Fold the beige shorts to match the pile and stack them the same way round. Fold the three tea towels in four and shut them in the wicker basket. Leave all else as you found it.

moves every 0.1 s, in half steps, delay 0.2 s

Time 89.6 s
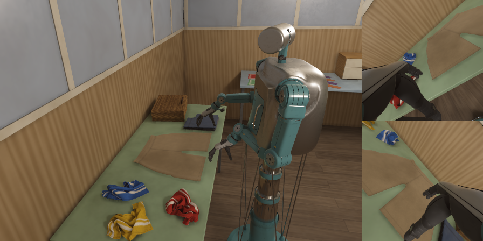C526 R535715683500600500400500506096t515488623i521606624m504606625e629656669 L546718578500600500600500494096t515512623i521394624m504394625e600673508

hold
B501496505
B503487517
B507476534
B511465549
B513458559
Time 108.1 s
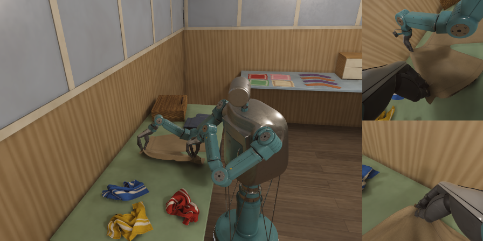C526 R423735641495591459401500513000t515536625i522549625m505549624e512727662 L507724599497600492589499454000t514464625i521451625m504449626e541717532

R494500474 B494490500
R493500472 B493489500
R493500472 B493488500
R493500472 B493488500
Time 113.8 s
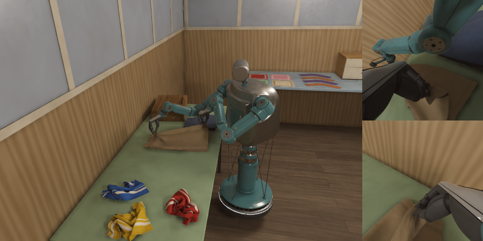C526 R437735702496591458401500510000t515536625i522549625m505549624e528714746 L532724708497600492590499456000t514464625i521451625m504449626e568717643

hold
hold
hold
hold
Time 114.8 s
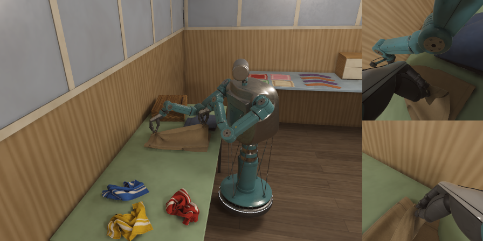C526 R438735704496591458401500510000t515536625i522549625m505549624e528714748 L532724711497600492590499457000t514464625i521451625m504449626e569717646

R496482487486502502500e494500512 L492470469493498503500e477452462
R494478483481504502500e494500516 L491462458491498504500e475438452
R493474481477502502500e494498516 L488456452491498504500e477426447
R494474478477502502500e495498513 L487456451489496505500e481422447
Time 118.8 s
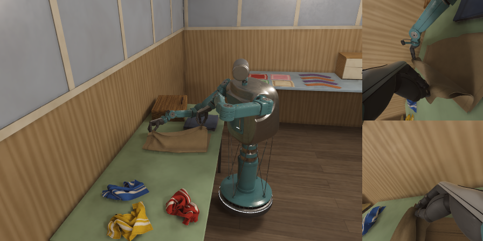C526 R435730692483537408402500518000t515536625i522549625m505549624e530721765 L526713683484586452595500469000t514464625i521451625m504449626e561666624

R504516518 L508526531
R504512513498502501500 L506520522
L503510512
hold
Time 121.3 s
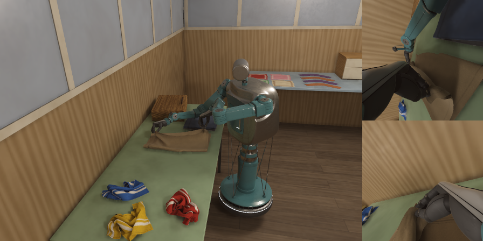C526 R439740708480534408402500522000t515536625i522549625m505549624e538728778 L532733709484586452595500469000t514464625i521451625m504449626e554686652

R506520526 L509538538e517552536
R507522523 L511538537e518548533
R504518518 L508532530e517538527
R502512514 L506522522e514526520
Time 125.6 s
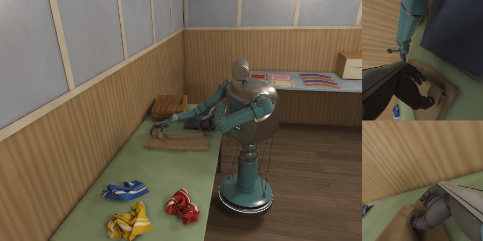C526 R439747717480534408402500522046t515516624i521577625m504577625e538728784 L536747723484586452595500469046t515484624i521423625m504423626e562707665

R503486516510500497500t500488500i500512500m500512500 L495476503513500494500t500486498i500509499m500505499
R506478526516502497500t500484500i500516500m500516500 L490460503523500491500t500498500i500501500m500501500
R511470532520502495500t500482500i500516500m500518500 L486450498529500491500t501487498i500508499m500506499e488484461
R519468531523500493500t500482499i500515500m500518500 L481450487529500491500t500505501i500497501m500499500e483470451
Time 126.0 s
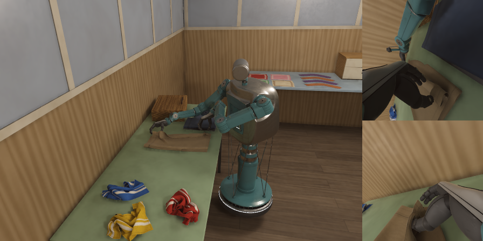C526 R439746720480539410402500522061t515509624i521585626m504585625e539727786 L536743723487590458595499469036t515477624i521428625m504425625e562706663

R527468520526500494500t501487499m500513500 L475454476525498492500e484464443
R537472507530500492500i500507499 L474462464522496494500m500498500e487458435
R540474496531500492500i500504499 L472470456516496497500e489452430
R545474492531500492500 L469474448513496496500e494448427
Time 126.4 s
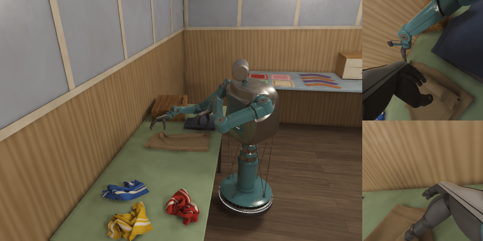C526 R444740725481555419403500523096t515489623i521603625m504605626e540727792 L531733720493597477595500470038t516478624i521426626m504426625e559701654

R547474491532500493500t500499500 L467476445513496496500e503460428
R548474488534498493500 L467476445515494495500e512480432
R549476487533498491500 L466476443513494496500
R549478487533500491500 L466478443513496496500
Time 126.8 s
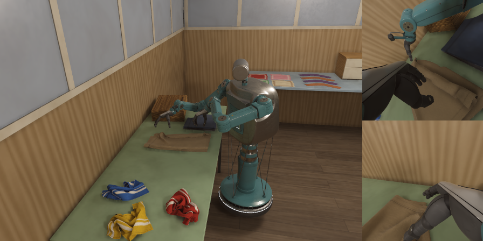C526 R454735725484574434403499523096t516488623i521606624m504606626e540726794 L525728710496599488596500473040t515480624i521426626m504426625e558692638

R551482487533500491500 L468480442513496496500
R558490479533498491500e475482481 L467482436512496497500e528510447
R567500472533498491500 L466486430
R573512467531500492500 L467494427502498499500
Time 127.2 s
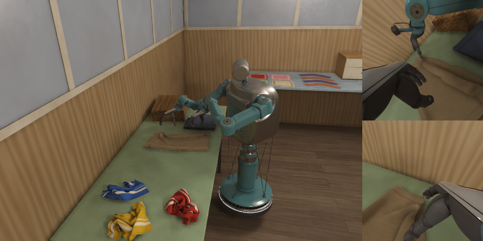C526 R465731723489588454403500523096t515488623i521606624m504606626e535722792 L518723698500600498597500476040t515480624i521426626m504426625e562691625

R577520461530500492500 L469498426
R578526458528500493500 L471500425
R574526460527500491500 L472500427
R567524464523500493500 L473500435
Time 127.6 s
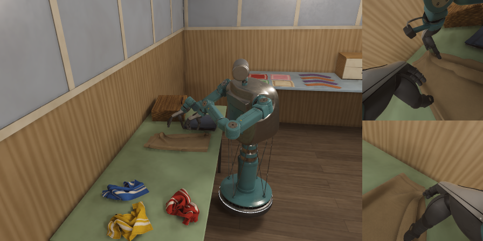C526 R481734716493597475403499523096t515488623i521606624m504606625e532722784 L512722682501600500597499477040t515480624i521426626m504426625e569691615

R559518465520498495500e472470474 L478500444
R553518468517498494500e434416496 L480500450
R545518478517500494500e428398497 L481498456
R534516488515502495500e449416487 L485500465
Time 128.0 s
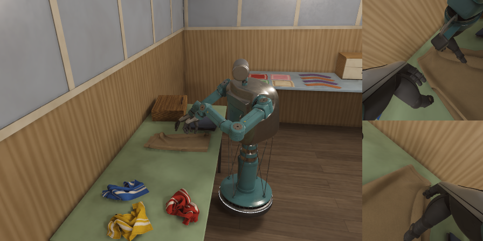C526 R495739709497600492403499522096t515488623i521606624m504606625e530721775 L507722669501600500597499477040t515480624i521426626m504426625e574691608

R519508493e477454489 L492500479
hold
hold
hold
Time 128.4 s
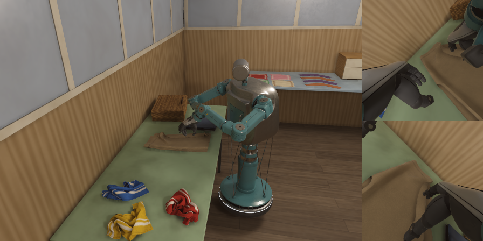C526 R501741707499600500403499523096t515488623i521606624m504606625e519705773 L504721662500600500597499477040t515480624i521426626m504426625e577690605

R497508495501492497500
R494518487501486497500
R490528480500478500500
R488536475500472500500
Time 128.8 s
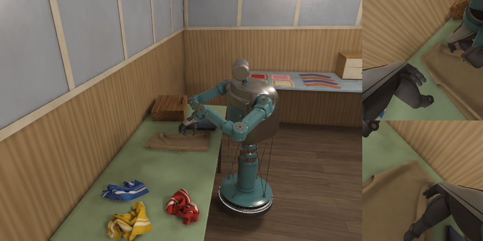C526 R501743706500600500402500519096t515488623i521606624m504606625e519705773 L504722662500600500597499477040t515480624i521426626m504426625e577690605

R492542484500476500500
R497542499500486500500
R506530522
R511514541497498499500
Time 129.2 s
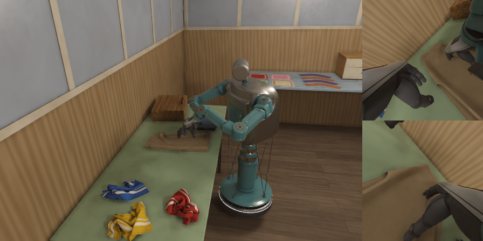C526 R499751702500600501400500503096t515488623i521606624m504606625e520706774 L504722662500600500597499477040t515480624i521426626m504426625e577690605

R515506550e505496553
R516502552
R516502552
R516500552
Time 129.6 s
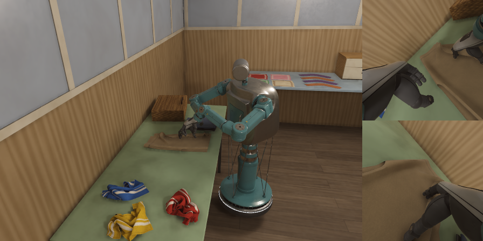C526 R502754711501600500400501501096t515488623i521606624m504606625e522707782 L504722663500600500597499477040t515480624i521426626m504426625e577690605

R516500552502502499500
R516500552
R518502551500504500500
R516500552500504500500
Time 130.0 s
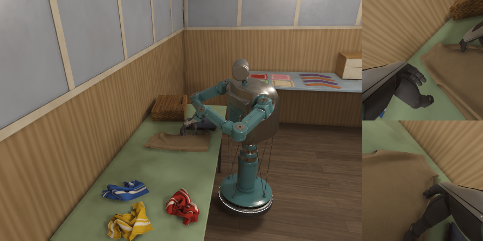C526 R505754722501600500400501502096t515488623i521606624m504606625e524706793 L504722663500600500597500477040t515480624i521426626m504426625e576690605

R515498550500504500500e515482546
R514494549500504500500
R512480543500504500500
R511468537502506499500
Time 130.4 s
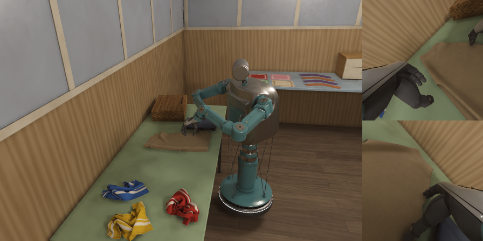C526 R508753733500600500400500504096t515488623i521606624m504607625e528704804 L504722663500600500597499477040t515480624i521426626m504426625e576690605

R506468526
R504476518500504500500
R503488510500502500500
hold
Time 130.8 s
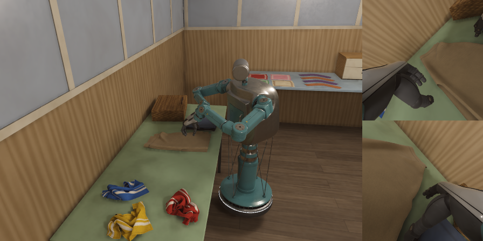C526 R510748740500600500400500508096t515488623i521606624m504607625e530700811 L504722662500600500597499477040t515480624i521426626m504426625e577690605

hold
R496498495t500505501i500497501m500497500 L493506503t500502500i500498499m500498500
R489494492500502500500t500510501i500492501m500491500 L486514509t500503500
R485492487500504500500t500513501i500489501m500488500 L477522513i500498500
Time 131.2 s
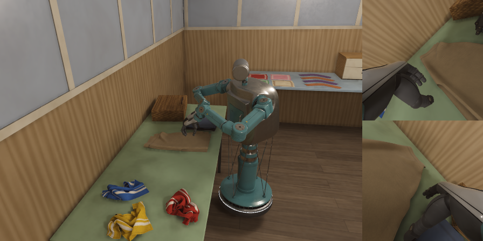C526 R510747741501600500400501508096t515488623i521606624m504606625e530699812 L504722663500600500597499477040t515480624i521426626m504426625e576690605

R483490484500506500500t500512501i500487500m500488500 L472526516
R481488483500506500500i500489500m500488500 L470530517503500501500
R481488483500506500500i500488500m500488500 L470530517
R481490483t499502498i500488500m500488500 L470530517
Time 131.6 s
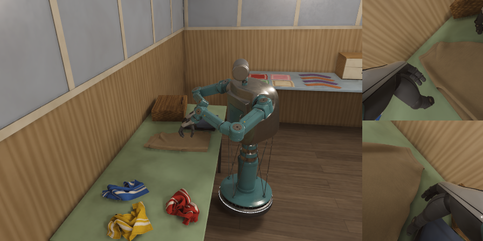C526 R507745738501600500401501512076t516502627i521592625m504594625e528699809 L499726665501600500597499477045t515483624i521423625m504424625e574692609

R480490481500504500500t499507499i500489500m500489500 L468528517
R481490483501506502500t500510500i500495500m500495500 L468530517
R481490483501506502500t500510500i500497500m500496500 L470530517
R481494483500506500500t500503500i500496500m500497500 L472532516
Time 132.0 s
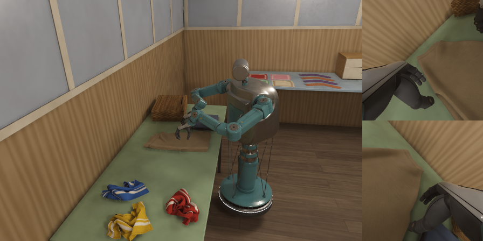C526 R503742734501600500401501515057t515507625i521578625m504579626e526700804 L492733669501600501597500477045t515483624i521423626m504424625e570695614

R481500484500506500500t501513498i500488498m500493498 L474534515
R484514485t500502500i500500499m500499500e492502484 L479538512
R485526487498504501500t500509499i500497499m500498499e496506487 L484542508
R487534486t499497501i500507501m500503501e500512487 L487544506
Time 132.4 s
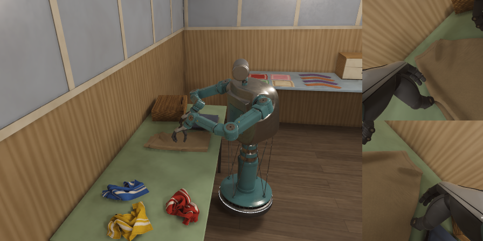C526 R499742730500600501402500519040t515518624i521571625m505574625e523700799 L486740672501600501597500477045t515483624i521423626m504424625e567697621

R489538487500502500500t500498500 L491542504
R491534491500502500500 L495534503
R492524493500502500500 L496526502
R496512497 L498514501
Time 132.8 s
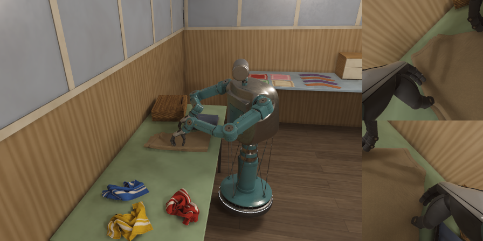C526 R496749728500600500402500521044t515518624i521576625m504576625e523702796 L484749674500600501597500477045t515483624i521423626m504424625e567701625

hold
hold
L500500500
hold
R500502500 L500504500
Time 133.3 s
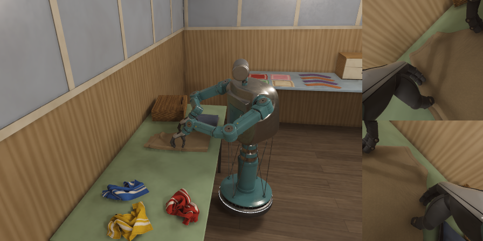C526 R496751727500600500402500522045t515517624i521577625m504577625e523704795 L484752674500600501597500477045t515483624i521423626m504424625e567702626

R500506500 L500506500
R500508500 L500508500
R500508500 L500508500
R500508500 L500508500
R500506500 L500506500
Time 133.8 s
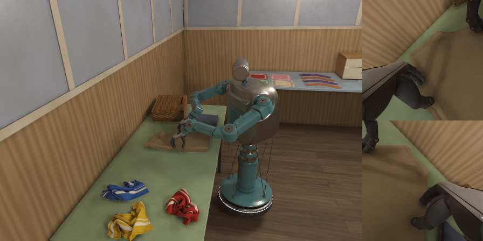C526 R496753727500600500402500522045t515517624i521577625m504577625e523704795 L484753674500600501597500477045t515483624i521423626m504424625e567703626

R500506500 L500506500
R500508500 L500508500m500499501
R500508500 L500508500
R499508498 L500508500
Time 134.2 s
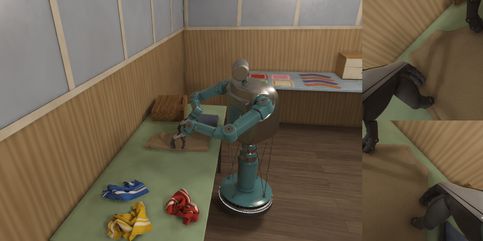C526 R496754727500600500402500522045t515517624i521577625m504577625e524705795 L484754674500600501597500477045t515483624i521423626m504424625e567703626

R499508498
R500508500
L499508498
Lm500498501
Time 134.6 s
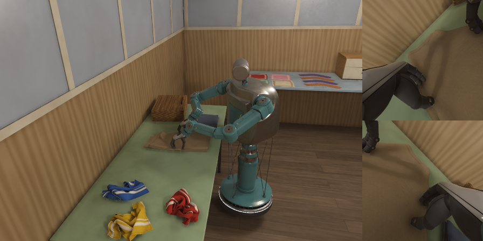C526 R496755727500600500403500522045t515517624i521577625m504577625e524705794 L483755674500600501597501477045t515483624i521423626m504424625e567704626

Rm499501500
R500508500 L501508497m500497501
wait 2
Rt500505500i500495500m500496500 Lt500495500i500505500m500504500
hold
Rm500495500 Lt500495500i500506500m500504500
Rt500504500i500495500m500496500 L502510499t500496500i500506500m500504501
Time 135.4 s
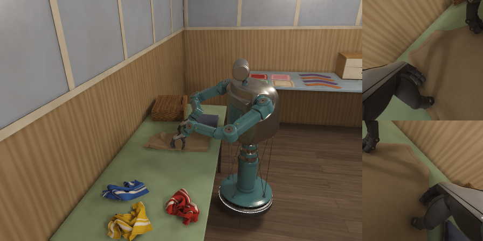C526 R496755727500600500402500522045t515517624i521576625m504576625e524706795 L483755674499600501597501477044t515483624i521424626m504424625e567704627

Rt500504500i500495500m500496500 Lt500496500i500506500m500504501
Ri500495500m500496500 Lt500496500i500506500m500504501
Rt500505500i500495500m500496500 Lt500495500i500507500m500505500
Ri500495500m500496500 Lt500495500i500507500m500505500
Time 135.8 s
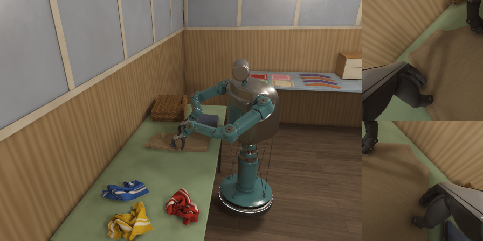C526 R496755727500600500402500522037t515520624i521571625m504571625e524706795 L483755674499600501597501477034t515479625i521431626m504430625e567704627

Rt500505500i500495500m500496500 Lt500494500i500508499m500505500
Rt500505500i500494500m500496500 Lt500493499i500508499m500505500
Rt500506500i500494500m500496500 Lt500493499i500508499m500505500
Rt500506500i500494500m500496501 Lt500493499m500505500
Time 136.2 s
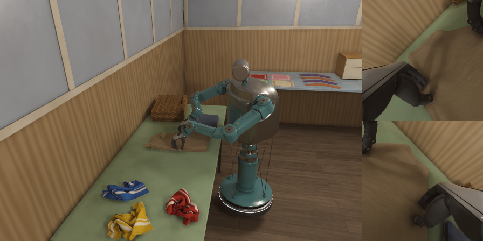C526 R496755727500600500402500522030t515522625i521567626m504567625e524706795 L483755674499600501597501477026t515476625i521436626m505435625e567704627

Rt500506499i500493499m500496500 Li500506500m500505500
Rt500507499i500493499m500495500 Lt500499500i500506500m500505500
Ri500493500m500494500 Li500507500m500505500
Ri500494500m500495500 Li500508499m500506500
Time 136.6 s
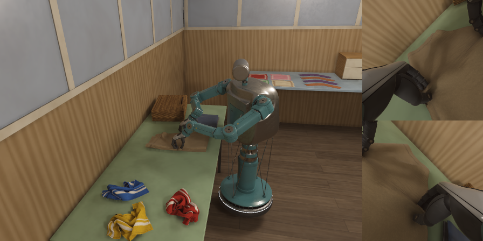C526 R495755727500600500403500522022t515526625i521562626m504563626e524706795 L483755674499600501597501477017t515473625i521442626m505439625e567704627

Rt500505500i500493500m500495500 L501508497i500509498m500506500
Rt500506500i500492499m500494500 Lt501483495i499512495m500505497
R503508501i500497499m500494500 L501510497t503468489i498518491m500509495
Rt500501499m500494499 Lt505458481i497523487m500512493
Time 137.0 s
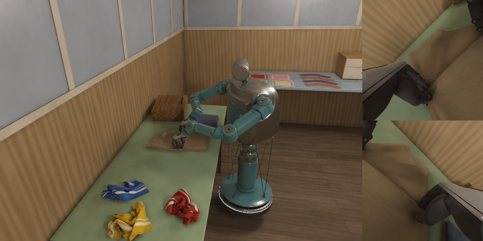C526 R495755727500600500403500522014t515528625i521557627m504557626e524705795 L483755674499600501597501477013t515474625i521450626m505443626e567704627

Rm500493499 Lt505461482
Rt501505499i500495499m500498499
Rt502520495i499486495m501495497 Lt505462482i497525486m501509496
Rt504534488i498478490m501491494 Lm501510496
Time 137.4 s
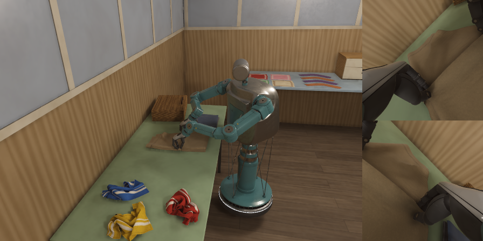C526 R496755727500600500403500522010t515528625i521556626m504552626e524706795 L483755674500600501597501477003t515468624i521452625m504448623e567704627

Rt505541481i497473486m501487493 L501510497t505461482
Rm501488493 Lt505461481i496526485m501511495
L501510497
R500510500t504539480m498488493 Lt505460481
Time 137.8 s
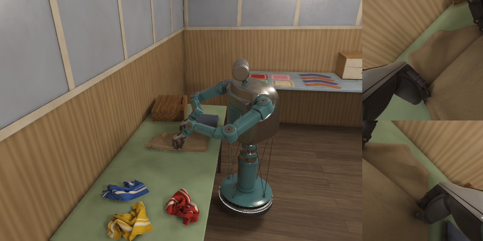C526 R496755727500600500403500522004t515533625i521552626m505551625e524706795 L483755674500600501597501477003t515468624i521452625m504449624e567704627

Ri497474486
Rt504540480m499487493 Lm498511495
R499508503i497473486
Rm503487494
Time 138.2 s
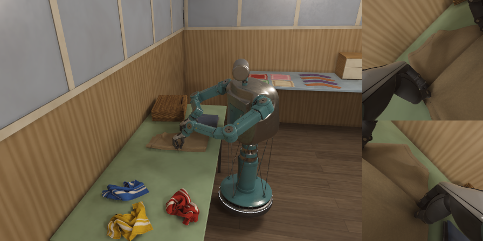C526 R496755727500600500403500522003t515533624i521552626m502550624e524706794 L483755674499600501597501477002t515467624i522452625m507449624e567704627

Rt505541480 L502510499t505460480m498511494
Rm502486493
L501510497
Lt505459480
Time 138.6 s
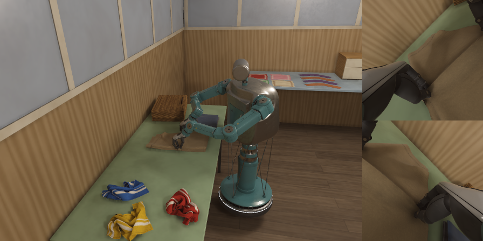C526 R496755727500600500402500522002t516533625i521551626m506549625e524705795 L483755674499600501597501477002t515467624i522452625m505450624e567704627

Ri497473485
Rt505542479
R500508500 Lm503510495
hold
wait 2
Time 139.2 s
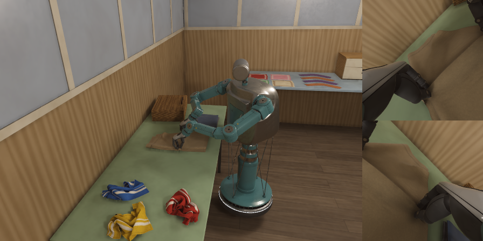C526 R496755727500600500402500522002t515532625i521550626m503549625e524705795 L483755674500600501597501477002t515467625i522451625m502451624e567704627

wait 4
R501498502500500500500 L502498499
R501484502501500502500 L502486499500500500500
R500468500m502486492 L499468498501500502500m502511494
R500454500502500504500 L499454498502498504500
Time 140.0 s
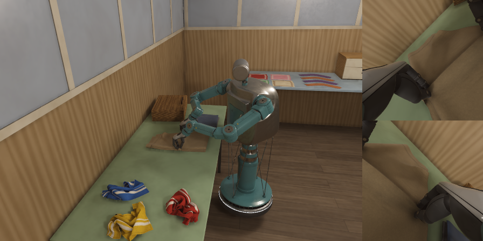C526 R496754727500600500402500522002t515533625i521550626m503549625e524705795 L484754674500600501597500477002t515467625i522451625m503450624e567704626

R500448500 L500448500
R500448500502500504500 L500446500499500503500
R500446500 L500446500499500503500
R502448499501500502500e488474497 L502450499499500503500
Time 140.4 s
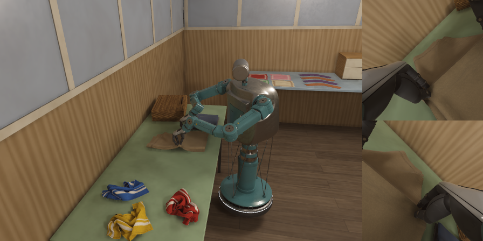C526 R496744727498600501403497522002t516533625i521550626m504549626e523703794 L483744674498600501598502478001t515467625i522451625m502451624e567701624

R500458500501502502500e488472497 L500458500501500502500
R501472502501502502500e490478498 L500470500501500502500
R500486500501500502500e496488500 L500486500
hold
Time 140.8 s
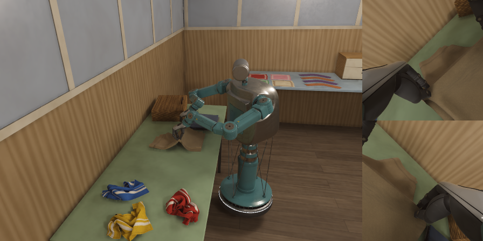C526 R496735727496600501403495523002t516533625i521550626m504549626e520698793 L484734674496600501597504478001t515467625i522451625m502451624e566697623

L500500500
hold
hold
hold
hold
